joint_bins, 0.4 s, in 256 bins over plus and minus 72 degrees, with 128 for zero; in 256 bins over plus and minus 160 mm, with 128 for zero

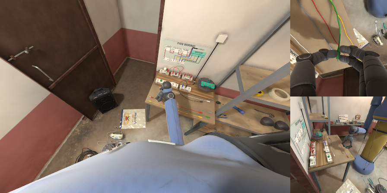R joints -1 0 0 111 -6 -101 -116, 646 -225 862, 17 -2 -98, -53 84 -11, 3, tips 0 -15 158, 15 10 160, -15 12 160. Torso joints 933. Base. Camera 123 -9 1735, 53 -4 -84, -8 -100 0

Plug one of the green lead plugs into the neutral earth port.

125 150 110 135 149 138 185 0 128 128 128 128 128 128 128 128 128 128 128 128 128
